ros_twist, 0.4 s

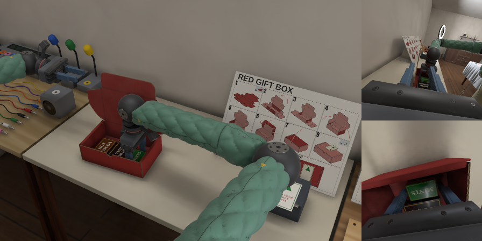R 817 -91 21, 0 0 -100, -96 28 0, 78. L 957 129 249, -26 -96 -3, -97 26 0, 36. Base. Camera -173 -366 948, 79 10 -60, 12 -99 -1

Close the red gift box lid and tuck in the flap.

right_twist: {linear: {x: 0.002, y: -0.003, z: 0.138}, angular: {x: 0.09, y: -0.14, z: 0.01}}
right_gripper: {position: 0.074}
left_twist: {linear: {x: 0.002, y: 0.000, z: -0.001}, angular: {x: 0.00, y: 0.00, z: 0.00}}
left_gripper: {position: 0.036}
cmd_vel: {linear: {x: 0.000, y: 0.000}, angular: {z: 0.000}}
